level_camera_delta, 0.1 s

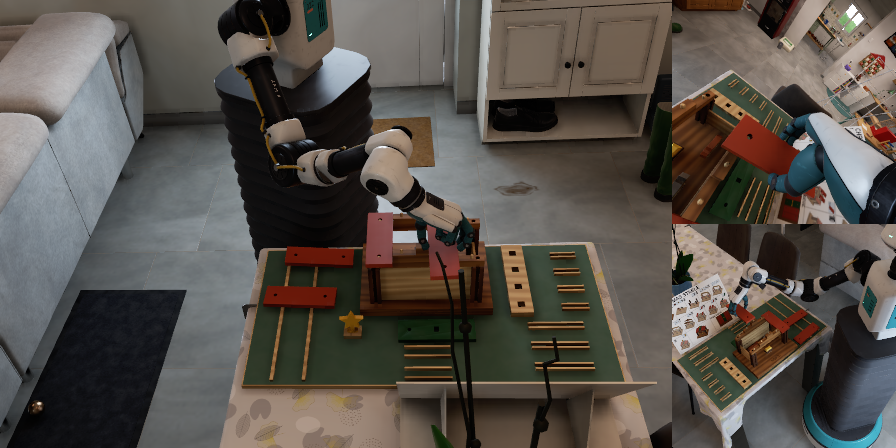R 128 984 1037, 3 100 -2, 100 -3 -6, 53, tips 14 13 124, 23 81 125, 6 81 125, -10 42 56, -22 42 51. Base. Camera 1254, -6 66 75, 100 9 0

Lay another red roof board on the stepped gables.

R538492549501500502485t501518498i499491499m500491498r499500501l501499501 B500500500
